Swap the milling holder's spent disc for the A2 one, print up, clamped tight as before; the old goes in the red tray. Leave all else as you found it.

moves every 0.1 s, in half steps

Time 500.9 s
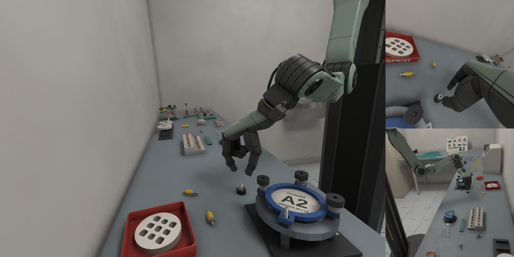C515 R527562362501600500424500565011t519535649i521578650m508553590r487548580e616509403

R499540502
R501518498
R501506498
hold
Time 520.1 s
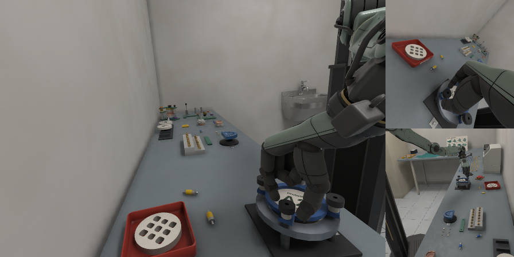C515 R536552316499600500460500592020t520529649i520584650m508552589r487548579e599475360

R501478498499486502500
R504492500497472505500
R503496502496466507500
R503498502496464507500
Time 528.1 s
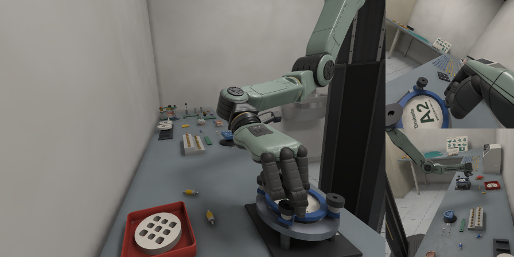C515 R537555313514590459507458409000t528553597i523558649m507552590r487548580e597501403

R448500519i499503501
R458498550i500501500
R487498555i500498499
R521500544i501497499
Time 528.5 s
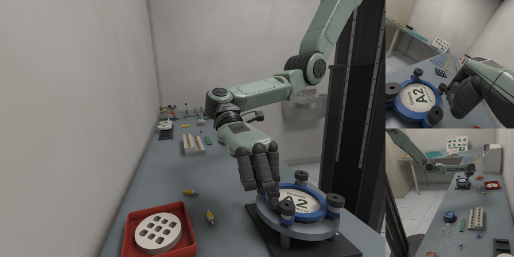C515 R531555322514590459507458410000t528553597i523558649m507552590r487548580e592499405

R540500511i500501500
R544502474i500501500
R528502454i500501500
R506502444i499502501
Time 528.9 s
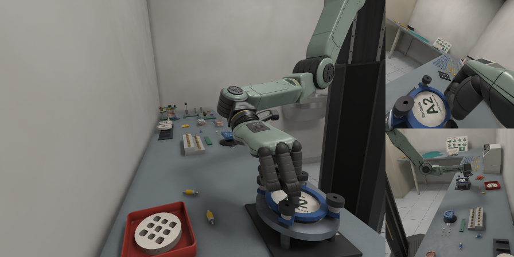C515 R539555317514590459507458409000t527551597i524554648m507552590r487548580e599503406

R475502458i499506502
R452500487i499504501
R451500523i499503501
R462498552
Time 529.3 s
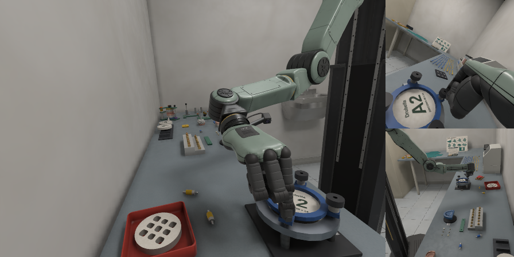C515 R531555316514590459507458409000t528553597i522566651m507552590r487548580e592498402

R490498554i501493498
R521500540
R540500506i501495499
R547502474i500497499
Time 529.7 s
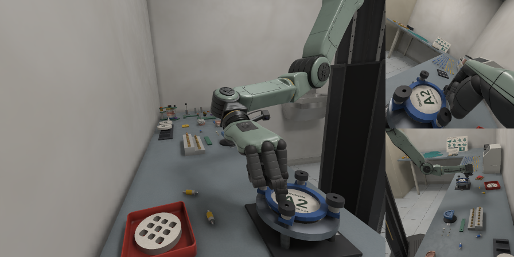C515 R535555322513590459507458409000t528553597i524554648m507552590r487548580e597502407

R530502455i500499500
R506502444
R474502460
R450500490i499508503
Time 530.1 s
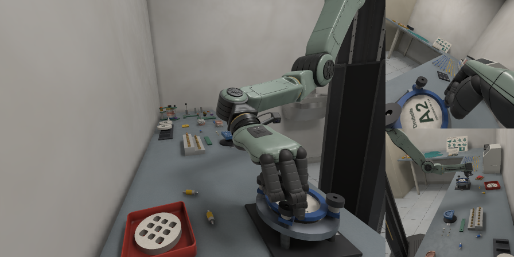C515 R536556313514590460507458409000t528553597i523558649m507552590r487548580e596501403

R443498528
R450496557
R469498551i500497499
Ri500496499
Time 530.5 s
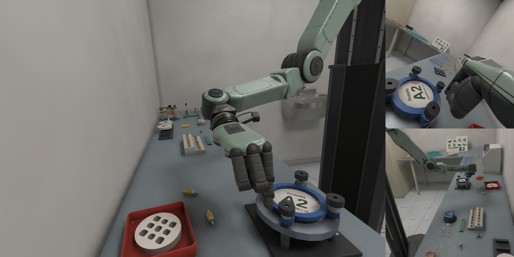C515 R527555322514590459507458410000t528553597i523559650m507552590r487548580e589497404

Ri500498499
R499500497
R497500501
R495498520i500499500
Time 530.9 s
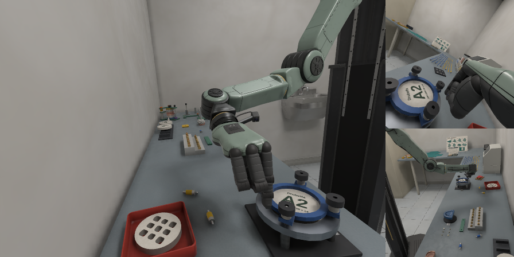C515 R527555322514590459507458409000t528553597i523558649m507552590r487548580e589497405

R495496545i500498500
R496496560i500499500
R497498563
R499498564
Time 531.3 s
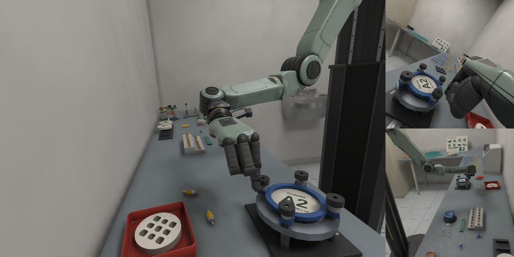C515 R526554335513590459507458410000t528553597i523558649m507552590r487548580e591500410

R506500567
R520500555
R533500535
R541500500
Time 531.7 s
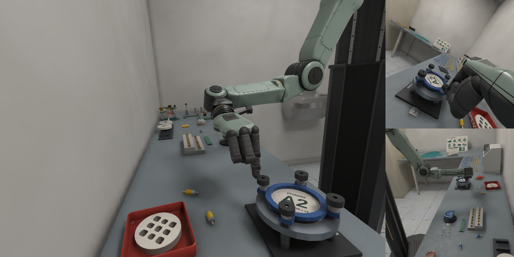C515 R531554345513590459507458410000t528553597i523558649m507552590r487548580e598504416

R544502467
R526502450i500502501
R502502444i499506502
R469502462
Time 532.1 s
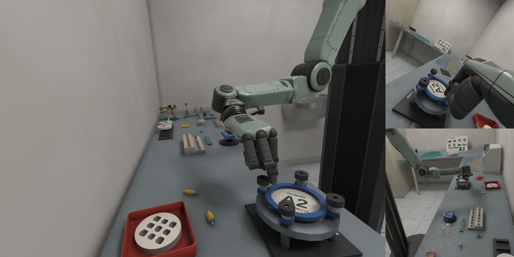C515 R536554336514590459507458409000t527552597i524556648m507552590r487548580e602506414

R447502496i499505502
R450500532i499505501
R468500557
R502500554i500497499
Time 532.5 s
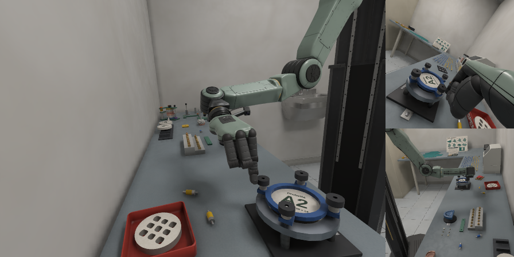C515 R527555343514590459507458410000t528553597i523560650m507552590r487548580e594502414

R533500530
R543500492i500501500
R540502461i500500501
R520502449i500502501
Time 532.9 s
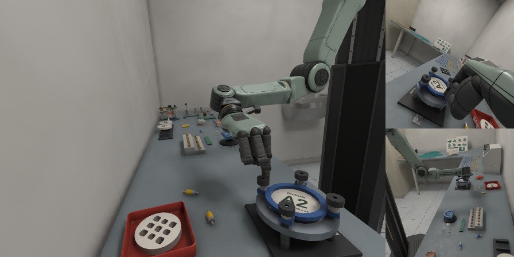C515 R537554341514590459507458409000t527552597i524550646m507552590r487548580e602506416

R493504448i499505502
R464502470
R444500505i499505502
R452498537i499502501
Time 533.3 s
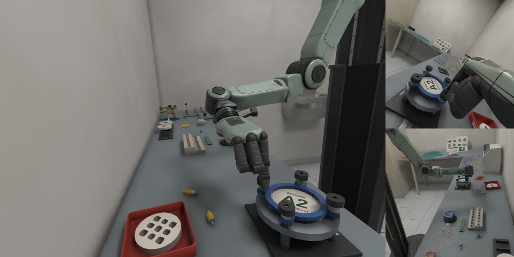C515 R530555337514590459507458409000t528553597i522563651m507552590r487548580e597503413

R474498559
R507498548i500497499
R538498522i501496499
R544502488i500498499
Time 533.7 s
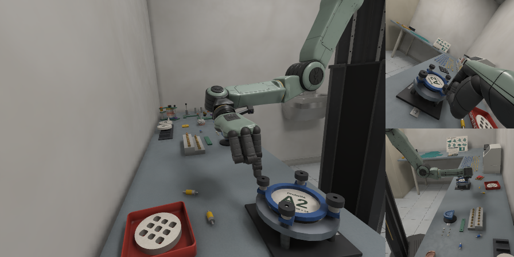C515 R533554345514590459507458410000t528553597i523557649m507552590r487548580e599505416

R539504455
R514502446i500503501
R485504453i498511505
R459502479i498511504
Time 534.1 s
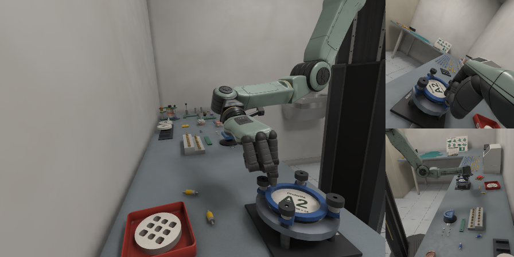C515 R535555335514590460507458409000t528553597i523558649m507552590r487548580e601505413

R442500513i498507502
R456500542
R483500559i500497499
R516500546i500496499
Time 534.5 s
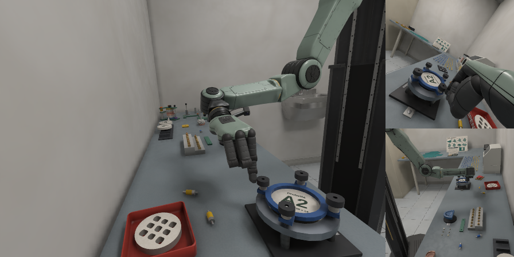C515 R528555344514590459507458410000t528553597i523558649m507552590r487548580e595502415

R542498515
R544500479i500499500
R532504451i500499500
R506504448
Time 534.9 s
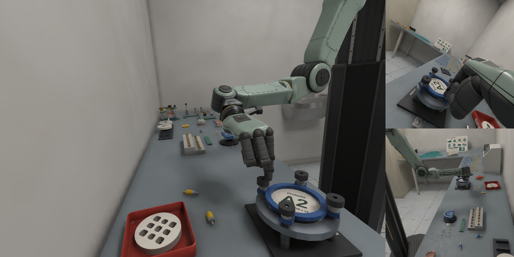C515 R537555339514590460507458409000t527552597i524552647m507552590r487548580e603506415

R476504457i498509503
R453500485i499506502
R445500524
R461500549i500501500
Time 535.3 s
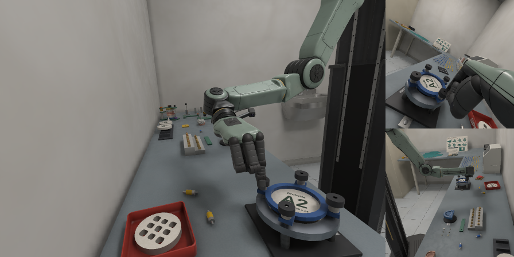C515 R529555338514590459507458409000t528553597i522565651m507552590r487548580e595502413

R490498559i500497499
R525498546
R551498527i500499500
R542500510i500499500
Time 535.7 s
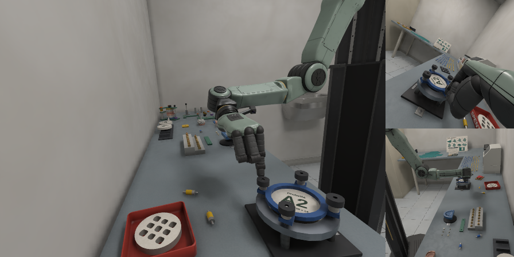C515 R535555347513590459507458409000t528553597i523559649m507552590r487548580e601506417

hold
hold
R497502501
hold
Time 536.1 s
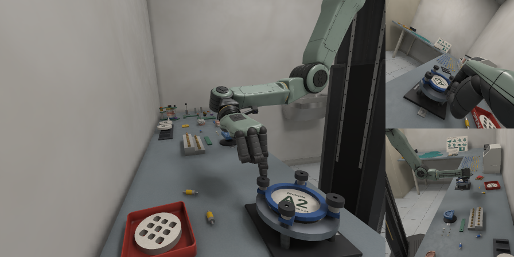C515 R535555347514590459507458409000t528553597i523558649m507552590r487548580e603507418

hold
hold
R500498500
hold
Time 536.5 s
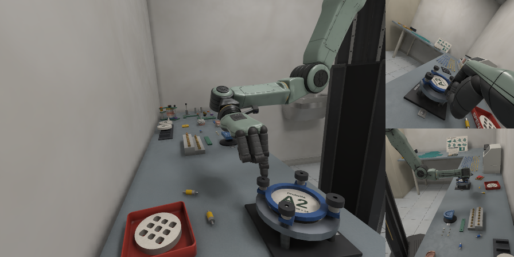C515 R536555347514590459507458409000t528553597i523558649m507552590r487548580e603507418

R502500501
hold
hold
R527498501
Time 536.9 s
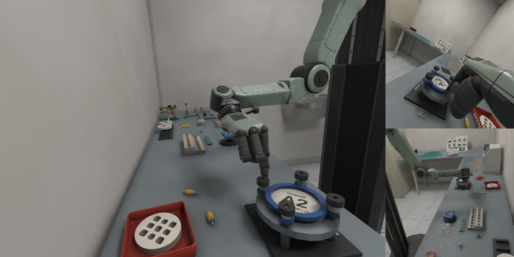C515 R537555347514590459507458409000t528553597i523558649m507552590r487548580e604507418

R553496504
R563496506
R564496504
R565498495
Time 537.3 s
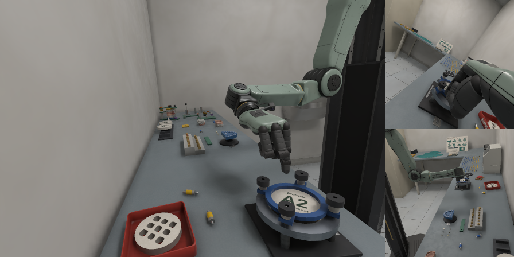C515 R551554348513590459507458409000t528553597i523558649m507552590r487548580e617512421

R559500481
R545502461
R527502449
R496502450i499505502
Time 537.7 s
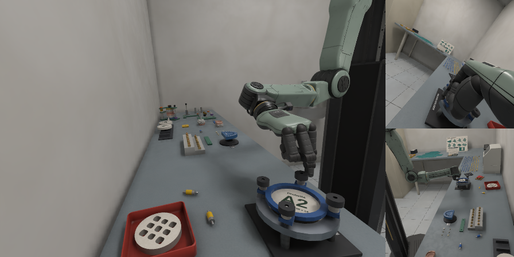C515 R559554340514590460507458409000t527552597i524555648m507552590r487548580e625514421

R466502467i499505502
R451502502i499504501
R452500537
R474498554
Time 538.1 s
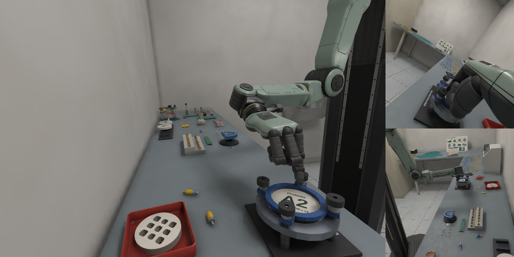C515 R550554341513590459507458410000t528553597i522564651m507552590r487548580e617512419

R502500554i501496499
R533502528i501495499
R546500496i500499500
R539502467
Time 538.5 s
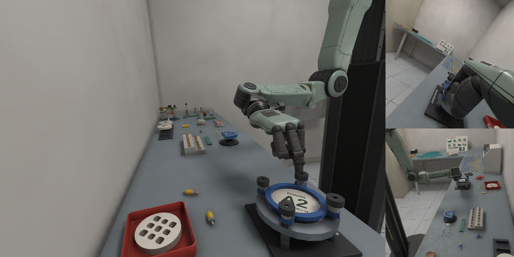C515 R557554345513590459507458409000t528553597i524554648m507552590r487548580e623513422

R522502448
R493502452i499505502
R467502470i499505502
R452500503
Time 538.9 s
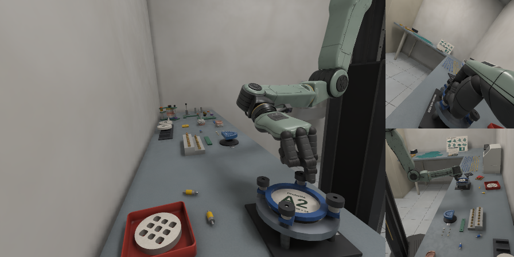C515 R556555337514590460507458409000t528553597i523560650m507552590r487548580e621513419

R453498535
R473498551i501496499
R500500553i501492498
R532502529i502490497
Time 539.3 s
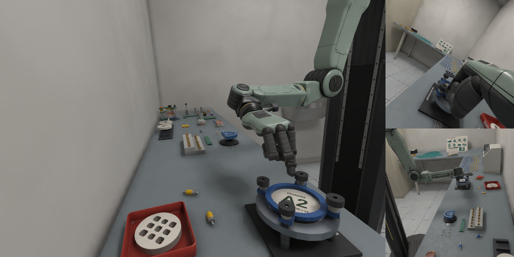C515 R551554346514590459506458410000t528553597i523560650m507552590r487548580e618512420

R549500498i501494498
R542502466
R522502448
R492502454i499506502
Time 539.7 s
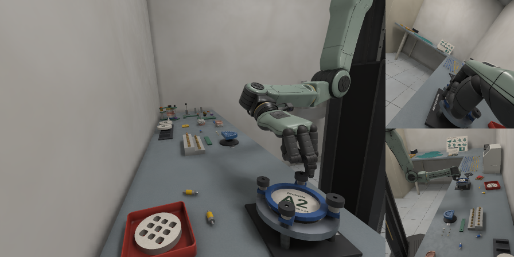C515 R560555339514590460507458409000t528553597i524552647m507552590r487548580e624513421

R465502473i499506502
R451500505i499505502
R453498535i499503501
R473498551i499500500
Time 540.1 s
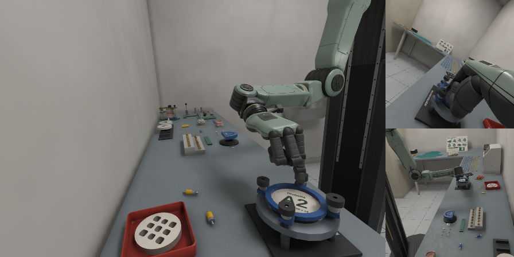C515 R551555341514590459507458410000t528553597i521568652m507552590r487548580e618512419

R498500552i501494499
R531500531i501492498
R551500499i501493498
R551504467i501494498
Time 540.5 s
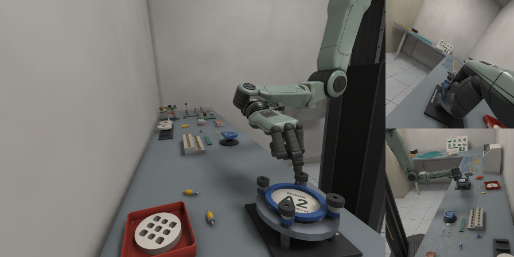C515 R557554345513590459507458409000t528553597i524554648m507552590r487548580e623513422

R528504447i501496498
R493502452i500502501
R465502473i499503501
R450500506i499503501
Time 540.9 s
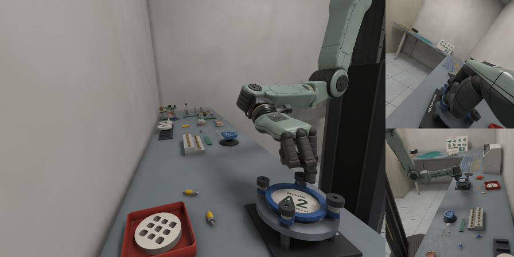C515 R556555337514590459507458409000t528553597i523559649m507552590r487548580e621513419

R452498537
R474500554
R502502558i501491497
R532500532i501494498
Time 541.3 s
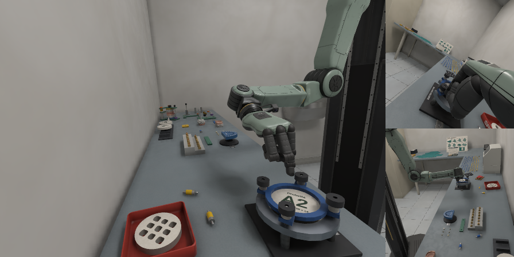C515 R552555347514590459507458410000t527552597i523556648m507552590r487548580e618512420

R546498496i500501500
R547502462
R538502445
R520500461i500502501
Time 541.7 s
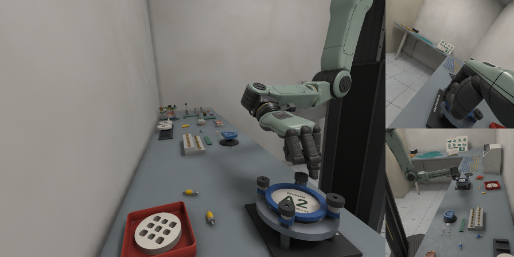C515 R561555339514590460507458409000t527552597i524556648m507552590r487548580e626514421

Ri500502501
hold
hold
hold
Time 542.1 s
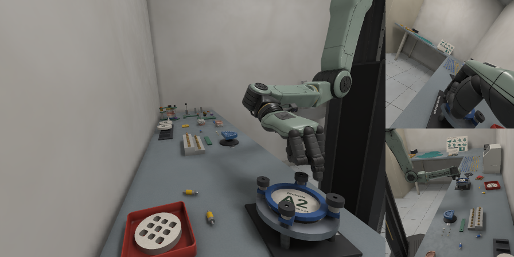C515 R562555339514590459507458409000t528553597i524558649m507552590r487548580e626514421

hold
R498502499
R497502501
R497500501
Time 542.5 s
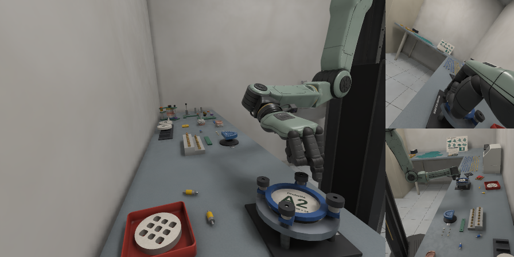C515 R561555338514590459507458409000t528553597i524558649m507552590r487548580e626514421

hold
hold
hold
R504498472
R507496447
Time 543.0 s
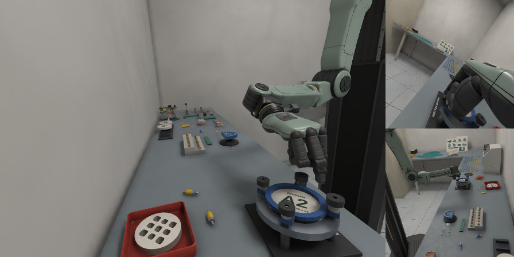C515 R562555334514590459507458409000t528553597i524558649m507552590r487548580e625514420

R506496437
R503498437
R498498435
R491498435
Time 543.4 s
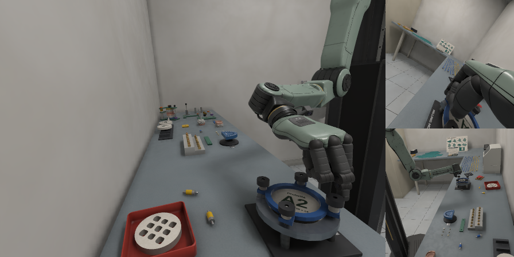C515 R562554320514590460507458409000t528553597i524558649m507552590r487548580e621512415

R476498452
R462498474i499501500
R454498508
R454500541
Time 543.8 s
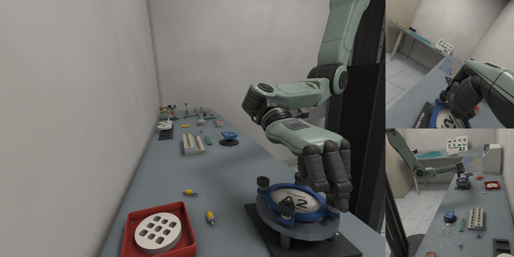C515 R554554316514590459507458409000t528553597i522563650m507552590r487548580e614509410

R477500556i500497499
R511502554i501495499
R537500523i500498499
R547500490i500498499
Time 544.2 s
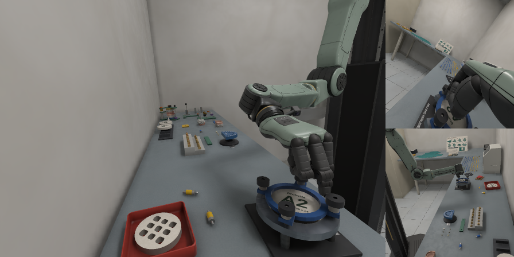C515 R557554324514590459507458410000t528553597i524555648m507552590r487548580e617511414

R536502461i500499500
R516504447i499504502
R485504457i498510504
R458502481i498508503
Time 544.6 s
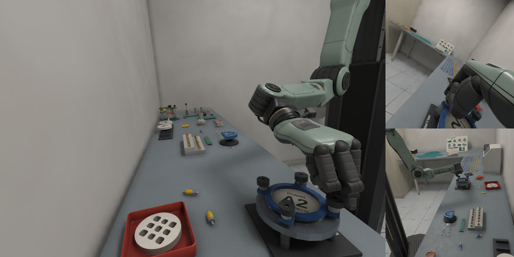C515 R559555315514590460507458409000t528553597i523558649m507552590r487548580e617511411

R447498516i499503501
R456498546
R485500556i500497499
R517500547i501496499
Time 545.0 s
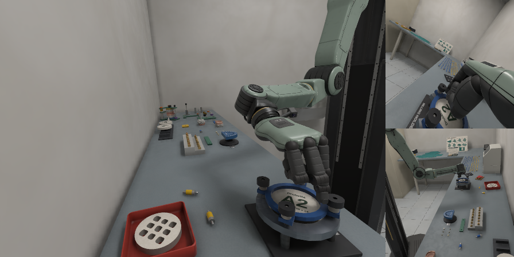C515 R552555323514590459507458410000t528553597i522561650m507552590r487548580e613510412

R541500514i501495499
R549502477i501496499
R533502454
R510502446i499503501
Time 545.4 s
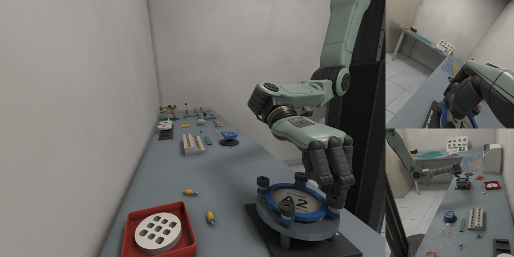C515 R561555319514590460507458409000t527552597i524553647m507552590r487548580e619512414

R475502463i499505502
R452500491i499503501
R449498526i499502501
R463500553i500498499
